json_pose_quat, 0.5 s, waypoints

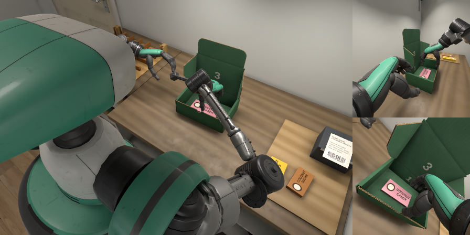R 512 -16 954, 2 -6 -100, 99 12 1, 72, tips 15 3 124, 21 90 126, 4 91 125, -12 91 122, -27 92 108. L 503 193 1010, -19 -68 -71, -72 58 -37, 59, tips 15 -10 124, 21 -84 125, 4 -84 125, -12 -85 121, -28 -87 110. Base. Camera -38 -303 1610, 48 40 -78, 60 -80 -5
{"right": {"position": [0.512, -0.016, 0.954], "rotation": [0.028, 0.665, 0.747, -0.016], "gripper": 0.072, "thumb": [0.015, 0.003, 0.124], "index": [0.021, 0.090, 0.126], "middle": [0.004, 0.091, 0.125], "ring": [-0.012, 0.091, 0.122], "little": [-0.027, 0.092, 0.108]}, "left": {"position": [0.503, 0.193, 1.010], "rotation": [0.228, 0.340, -0.860, 0.305], "gripper": 0.059, "thumb": [0.015, -0.010, 0.124], "index": [0.021, -0.084, 0.125], "middle": [0.004, -0.084, 0.125], "ring": [-0.012, -0.085, 0.121], "little": [-0.028, -0.087, 0.110]}, "base": [0.000, 0.000, 0.000]}

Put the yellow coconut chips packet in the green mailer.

{"right": {"position": [0.448, -0.103, 0.990], "rotation": [0.004, 0.615, 0.789, 0.001], "thumb": [0.015, 0.004, 0.124], "ring": [-0.013, 0.091, 0.122], "little": [-0.027, 0.093, 0.108]}, "left": {"position": [0.555, 0.185, 1.034], "rotation": [0.429, 0.460, -0.693, 0.351], "gripper": 0.060, "thumb": [0.015, -0.009, 0.124], "ring": [-0.013, -0.085, 0.121]}}
